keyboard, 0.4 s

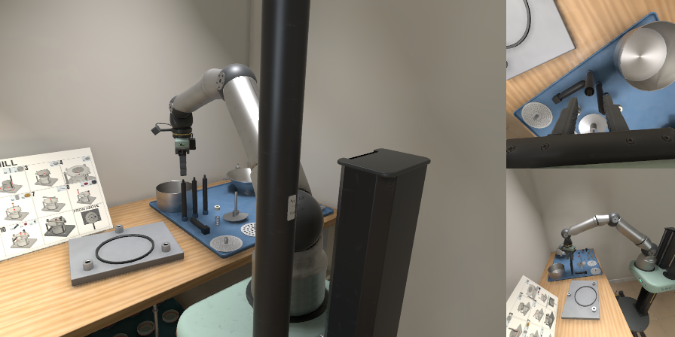R -238 366 1154, 0 100 0, -18 0 98, 36. Base. Camera 567, 1 29 96, 100 -2 0

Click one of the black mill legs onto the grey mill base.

> a1 f15 s2
